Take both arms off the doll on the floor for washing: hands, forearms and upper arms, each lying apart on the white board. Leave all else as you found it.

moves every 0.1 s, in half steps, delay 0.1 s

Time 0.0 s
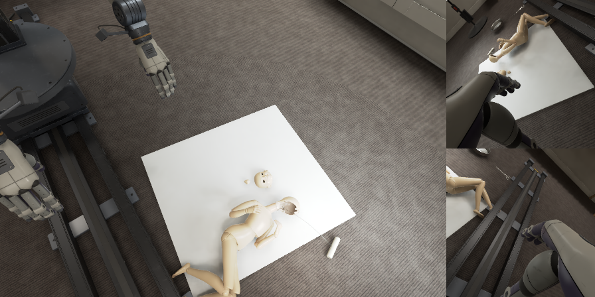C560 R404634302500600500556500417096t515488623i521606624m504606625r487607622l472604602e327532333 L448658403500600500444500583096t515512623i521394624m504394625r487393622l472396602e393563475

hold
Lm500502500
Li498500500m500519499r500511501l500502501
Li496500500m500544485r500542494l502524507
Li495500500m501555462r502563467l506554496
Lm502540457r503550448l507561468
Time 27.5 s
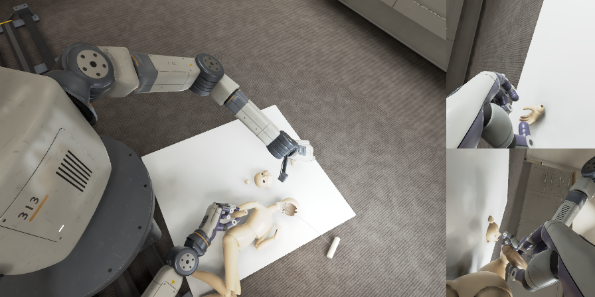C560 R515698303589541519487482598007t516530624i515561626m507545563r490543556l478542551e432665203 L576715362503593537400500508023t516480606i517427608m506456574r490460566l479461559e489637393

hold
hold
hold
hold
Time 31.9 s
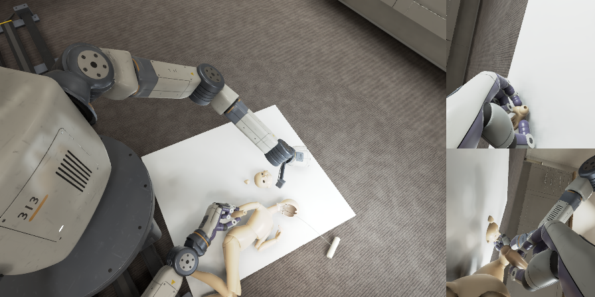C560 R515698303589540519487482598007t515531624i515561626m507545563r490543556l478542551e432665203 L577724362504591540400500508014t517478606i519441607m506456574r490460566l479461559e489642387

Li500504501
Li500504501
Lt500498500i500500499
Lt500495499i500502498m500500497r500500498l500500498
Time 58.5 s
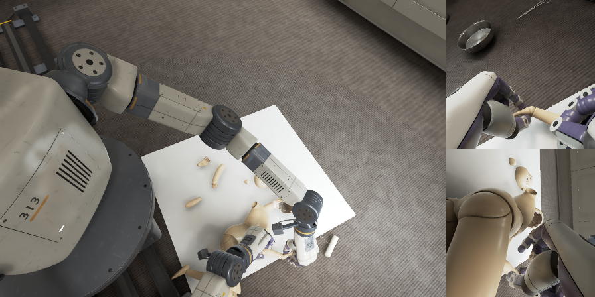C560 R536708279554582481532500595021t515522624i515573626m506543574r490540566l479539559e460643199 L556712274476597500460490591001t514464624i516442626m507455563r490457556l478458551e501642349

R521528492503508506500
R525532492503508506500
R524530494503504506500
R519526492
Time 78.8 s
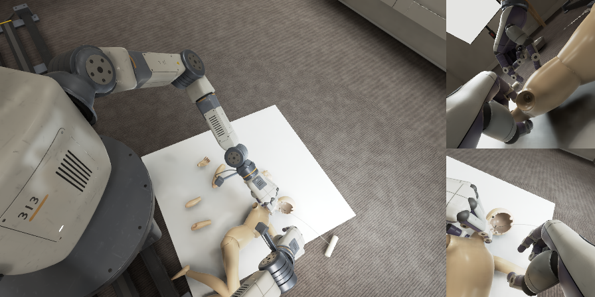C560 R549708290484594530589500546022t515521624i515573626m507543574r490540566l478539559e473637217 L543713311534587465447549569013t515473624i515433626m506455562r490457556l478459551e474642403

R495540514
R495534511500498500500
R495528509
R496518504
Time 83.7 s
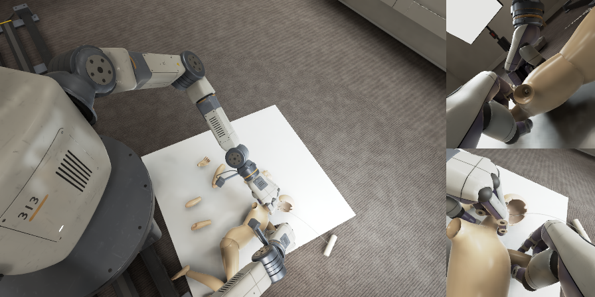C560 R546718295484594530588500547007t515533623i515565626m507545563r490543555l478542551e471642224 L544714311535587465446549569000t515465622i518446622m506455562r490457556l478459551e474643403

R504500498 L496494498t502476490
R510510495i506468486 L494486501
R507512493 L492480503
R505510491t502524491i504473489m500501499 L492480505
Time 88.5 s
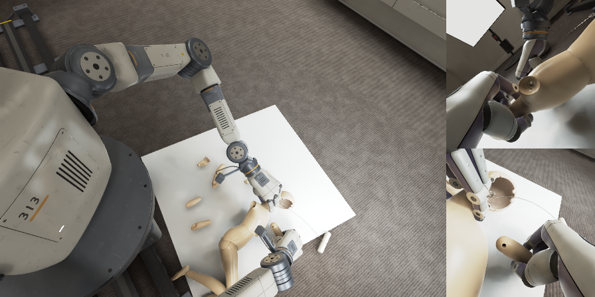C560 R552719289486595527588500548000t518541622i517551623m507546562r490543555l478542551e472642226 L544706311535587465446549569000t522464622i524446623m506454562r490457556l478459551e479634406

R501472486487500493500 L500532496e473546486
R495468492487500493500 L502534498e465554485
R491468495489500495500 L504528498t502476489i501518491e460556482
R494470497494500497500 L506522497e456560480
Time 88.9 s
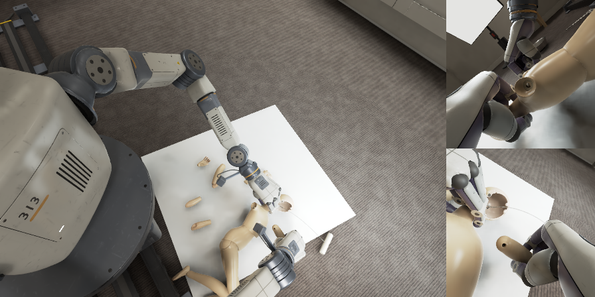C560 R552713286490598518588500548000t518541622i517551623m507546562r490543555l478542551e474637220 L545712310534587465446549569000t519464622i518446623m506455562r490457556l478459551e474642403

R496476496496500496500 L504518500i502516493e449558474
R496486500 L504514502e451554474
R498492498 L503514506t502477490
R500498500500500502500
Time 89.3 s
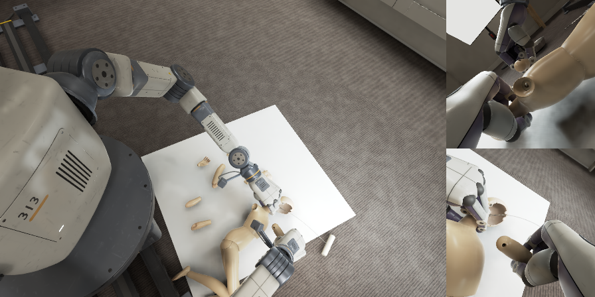C560 R551709285492599515588500548000t518541622i517551623m507546562r490543555l478542551e475633216 L546715310534587464447550569000t520463622i517446623m506454561r490457556l478459551e465653399

hold
hold
hold
Lt500483493i502513495
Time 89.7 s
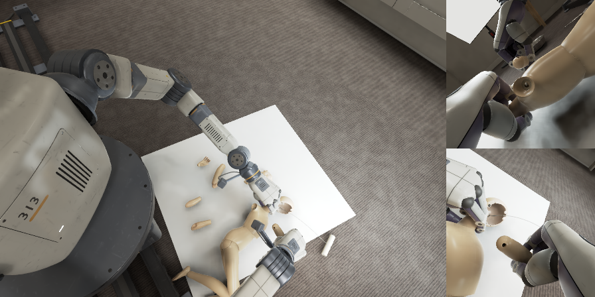C560 R551709285491598515588500548000t518541622i517551623m507546562r490543555l478542551e475633216 L546715310535587464447549569000t520462621i517446623m506454561r490457556l478459551e463656398

L502504504t500494498i501505498m500500501
L502502504t500501500i500499500
R498496500 L502500504t500503500i500498500
R488476499e502480478 L500498502t500505500i500496500
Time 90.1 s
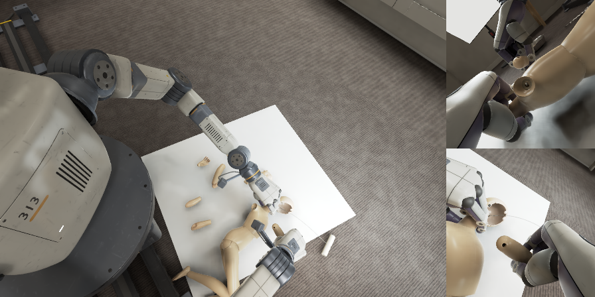C560 R551709285491598515588500548000t518541622i517551623m507546562r490543555l478542551e475633216 L546715310535587465447549569001t521464622i517443623m506453561r490457556l478459551e463656398

R478454498500496498500 L500498502t497517502i499483502m500502504r500502504l500500503
R467444507498482496500 Lt495517502i498479501m500503509l500501503
R459448518498470496500 L500498500i499486501m500502511r500502507l501502506
R452456528497464494500 L500498500t497505501m500501508r500500504l500501503e491508495
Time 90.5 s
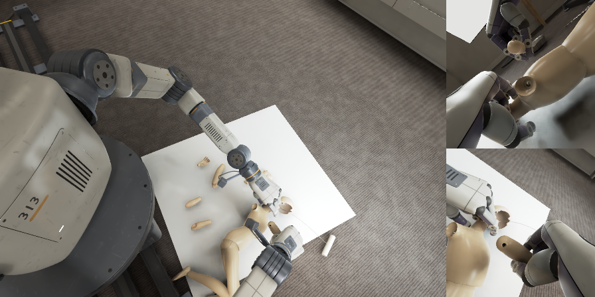C560 R545700286492599514584499555000t518541622i517551623m507546562r490543555l478542551e475629210 L546715311535587465447549569024t517480624i515425625m506456567r490459559l478459554e463655398

R451466535497462494500 L498496500m500500508r500500504l500500503e488510495
R448474543495460494500 L491478507m500499509l500500502e485500509
R450480547496462496500 L483456516m500499509r500500502
R448488551498462496500 L482438528m500499502r500500502
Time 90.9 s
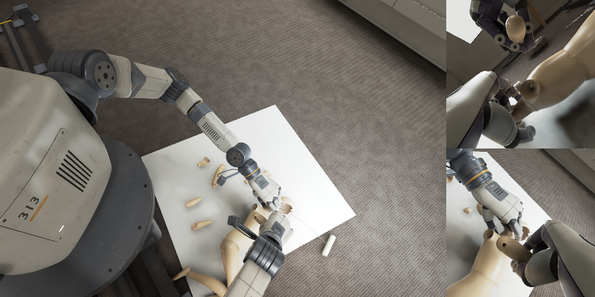C560 R535694293494599509566497575000t518541622i517551623m507546562r490543555l478542551e475625207 L545712312534587465447549569028t515483624i515423625m506457578r490459564l478460558e461655399

R450494551497462494500t502524489 L485432535m500500496l501500501
R450502551497462494500 L502422546m500500495r500501501
R453508553497462494500e511504529 L519420554
R453516553497462494500e509508533 L532418561m500500498l500501501
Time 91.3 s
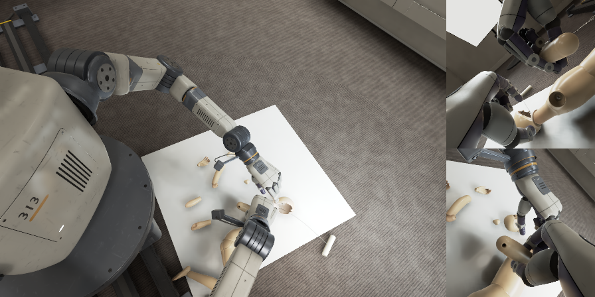C560 R525693304496600506543497590000t518541622i517552623m507546562r490543555l478542551e477625210 L543697320534587465447549569028t515483624i515423625m506456575r490460566l479460559e456651407

R456524550497462494500e508514539 L534420563
R458532548497462494500 L536420565
R460538546497464494500 L534426559
R464546541497462494500 L531438549
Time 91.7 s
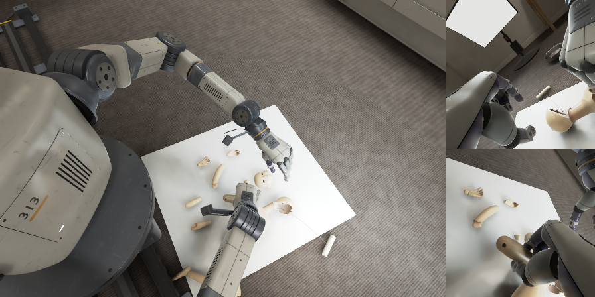C560 R516698314499600503517498598000t518541622i517552623m507546562r490543555l478542551e478628218 L550681333534587465447549569028t515483624i515423625m506456574r490460566l479461560e459636417

R469554535497462494500t502524488 L521456536
R476558526497466494500 L512478521
R484558520497470494500e480548544
R489552513498482496500e473552537
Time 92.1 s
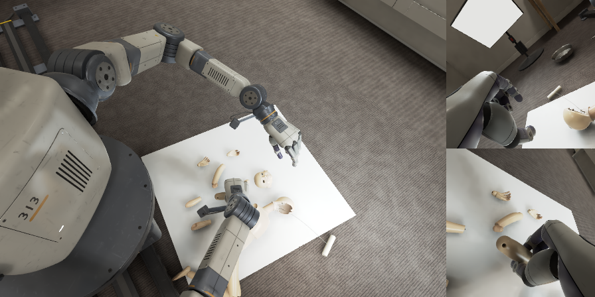C560 R511709320503600501492499600000t518542622i517552623m507546562r490543555l478542551e477635228 L554673340534587465447549569028t515483624i515423625m506456574r490460566l479461560e460631420

R493544509e472546527
R498536504500500500500e480532518
R500528502
R500516500
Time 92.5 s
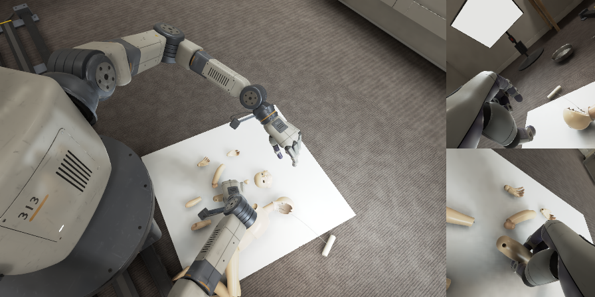C560 R509718322503600501487500599000t518542622i517552623m507546562r490543555l478542551e472644234 L554673340534587465447549569028t515483624i515423625m506456574r490460566l479461560e460631420

L500498500
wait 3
R500500500t501512495i502489495
Rt500499500i500499500
R500502500t500498500i500502500
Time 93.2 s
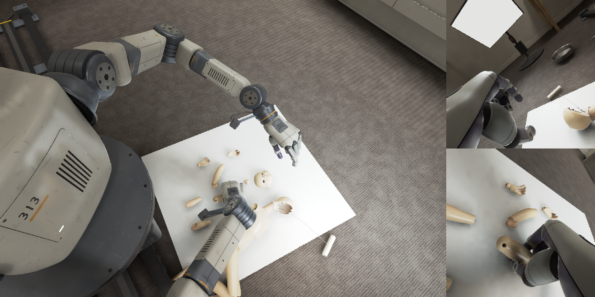C560 R509719322503600501487500599000t518541622i517552623m507546562r490543555l478542551e471645234 L554673340534587465447549569028t515483624i515423625m506456574r490460566l479461560e460631420

Rt500497500i499504500
Rt499489501i499512501m500500502r500499502l500499501
Rt498480501i498520501m500497505r500496504l501497503
Rt498484501i499516501m499498508r500499505l500499504
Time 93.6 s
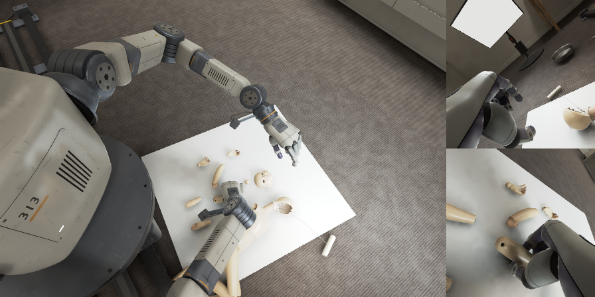C560 R509720322503600501487500599001t517536623i516558624m507546563r490543556l478542551e471645235 L554673340534587465447549569028t515483624i515423625m506456574r490460566l479461560e460631420

Rt499491501m499500506r500499503l500499503
Ri500503501m499500506r500500506l501499506
Rm500500504
R500486500t500499500r500500504
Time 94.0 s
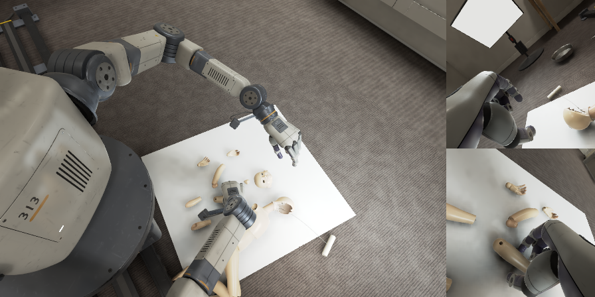C560 R509720322503600501487500599024t515520624i515574625m506544571r490541562l478539556e471645235 L554673340534587465447549569028t515483624i515423625m506456574r490460566l479461560e460631420

R500464500m500500502r500500502
R500442496
R499432488
R494426474
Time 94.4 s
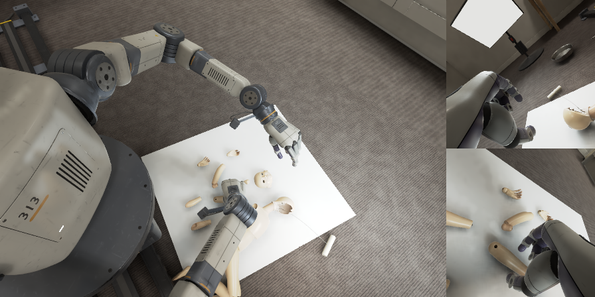C560 R509713322503600501487500599024t515519624i515575626m506543574r490540566l479539559e472643232 L554673340534587465447549569028t515483624i515423625m506456574r490460566l479461560e460631420

R490420457e512458435
R489418445e509454427
R488418437
R486422437
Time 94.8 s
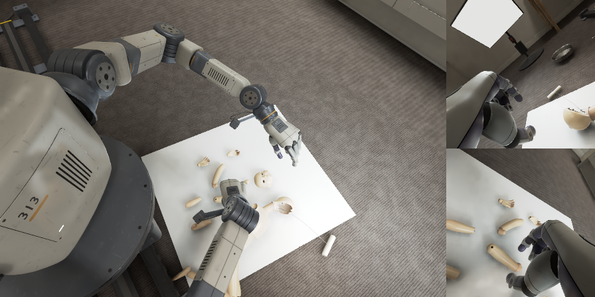C560 R508697314504600501487500599025t515519624i515575626m506543574r490540566l479539559e475634219 L554673340534587465447549569028t515483624i515423625m506456574r490460566l479461560e459631420

R486422437
R487432445
R490448457
R493466472
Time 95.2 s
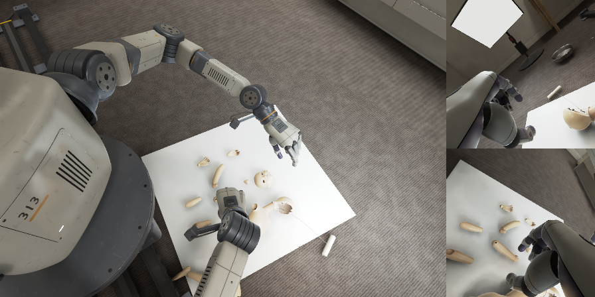C560 R505681301504600501487500599025t515519624i515575626m506543574r490540566l479539559e473627205 L554673340534587465447549569028t515483624i515423625m506456574r490460566l479461560e459631420

R497486488
hold
hold
hold
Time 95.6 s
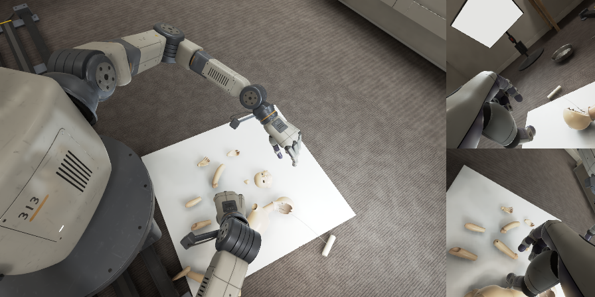C560 R504677298503600501487500599025t515519624i515575626m506543574r490540566l479539559e472625201 L554673340534587465447549569028t515483624i515423625m506456574r490460566l479461560e460631420

hold
hold
hold
hold
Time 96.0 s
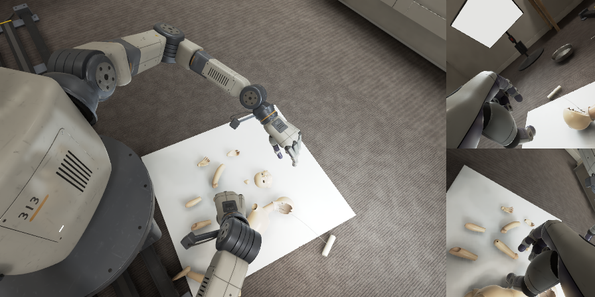C560 R504677298503600501487500599025t515519624i515575626m506543574r490540566l479539559e472625201 L554673340534587465447549569028t515483624i515423625m506456574r490460566l479461560e460631420

hold
hold
hold
hold
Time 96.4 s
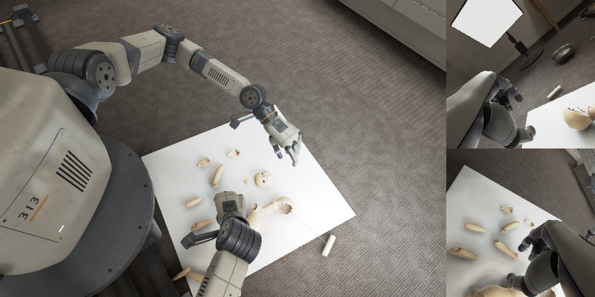C560 R504677298503600501487500599025t515519624i515575626m506543574r490540566l479539559e472625201 L554673340534587465447549569028t515483624i515423625m506456574r490460566l479461560e460631420

done
